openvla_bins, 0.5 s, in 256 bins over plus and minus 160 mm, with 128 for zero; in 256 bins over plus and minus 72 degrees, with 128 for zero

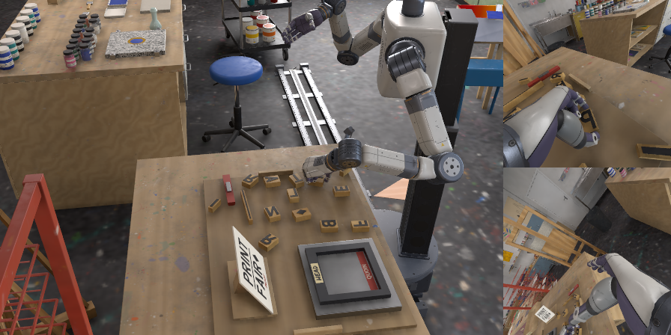R 173 -504 1952, -26 68 -69, -88 12 45, 96, tips 15 -12 123, 21 106 124, 4 106 125, -13 107 122, -28 104 102. L 216 31 1759, 10 54 84, 95 18 -23, 33, tips 14 -13 124, 15 -78 125, 6 -43 74, -10 -40 66, -22 -39 60. Base. Camera 1092, -2 -81 -58

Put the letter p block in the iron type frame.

128 128 128 128 128 128 255 128 128 128 128 128 128 128 128 128 128 128 128 128 128 128 128 123 124 128 128 128 40 129 119 127 129 138 127 128 128 125 128 128 125 128 128 125 128 128 128
